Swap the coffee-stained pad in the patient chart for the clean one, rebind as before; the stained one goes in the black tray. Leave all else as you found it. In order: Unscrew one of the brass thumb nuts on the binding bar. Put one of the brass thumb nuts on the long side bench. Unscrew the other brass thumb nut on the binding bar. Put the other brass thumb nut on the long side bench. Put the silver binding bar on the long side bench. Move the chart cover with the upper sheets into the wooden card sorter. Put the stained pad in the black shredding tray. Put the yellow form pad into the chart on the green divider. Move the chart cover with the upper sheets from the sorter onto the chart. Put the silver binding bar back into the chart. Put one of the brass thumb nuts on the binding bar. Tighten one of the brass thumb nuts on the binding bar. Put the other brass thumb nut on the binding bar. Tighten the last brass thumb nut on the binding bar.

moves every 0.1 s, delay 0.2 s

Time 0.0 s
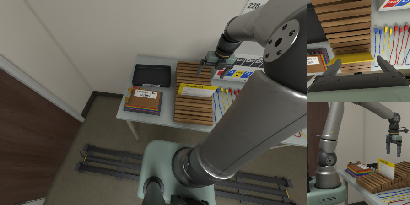C560 R571613355500600500599500485110e544519276 E509559

hold
E495490
E484467
E472443
E467433
E473445
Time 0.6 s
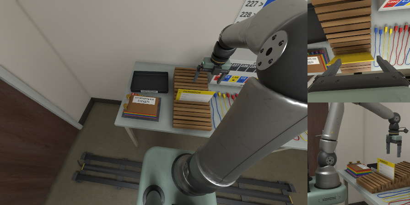C555 R566614357500600500599500488110e542521277 E506555

hold
hold
hold
hold
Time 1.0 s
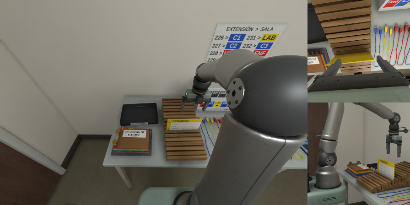C543 R552619361500600500600500499110e537525279 E500542

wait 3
B500502499
B500506496
B500513491
B500520486
